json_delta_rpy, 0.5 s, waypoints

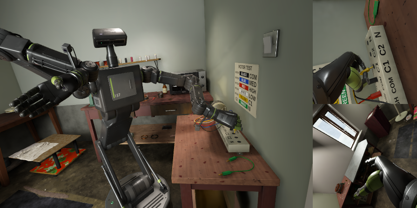R 409 -401 402, 89 -44 -13, -46 -84 -28, 96, tips 15 -12 123, 21 106 124, 4 106 125, -13 107 122, -28 104 102. L 602 339 66, 20 79 -59, -97 24 -1, 1, tips 17 -34 106, 19 -57 108, 7 -44 66, -10 -42 59, -21 -41 54. Base. Camera 908 -408 449, -76 59 -27, 64 76 -13

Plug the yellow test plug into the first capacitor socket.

{"right": {"position": {"x": -0.5, "y": -0.1, "z": 0.1}, "rotation": {"roll": 0.1, "pitch": 0.1, "yaw": 0.6}, "thumb": {"thumb_x": 0.0, "thumb_y": 0.1, "thumb_z": 0.0}, "index": {"index_x": 0.0, "index_y": -0.1, "index_z": 0.0}}, "left": {"position": {"x": -0.3, "y": -1.9, "z": 4.4}, "rotation": {"roll": 0.0, "pitch": 0.1, "yaw": 0.0}, "grip": 0.00, "thumb": {"thumb_x": 1.1, "thumb_y": -5.0, "thumb_z": -2.0}, "index": {"index_x": 1.0, "index_y": 5.2, "index_z": -1.9}, "middle": {"middle_x": -0.2, "middle_y": -1.3, "middle_z": -3.0}, "ring": {"ring_x": 0.1, "ring_y": -1.3, "ring_z": -3.2}, "little": {"little_x": 0.0, "little_y": -1.5, "little_z": -2.8}}, "base": {"forward": -0.5, "left": 0.3, "turn_left": 0.0}}
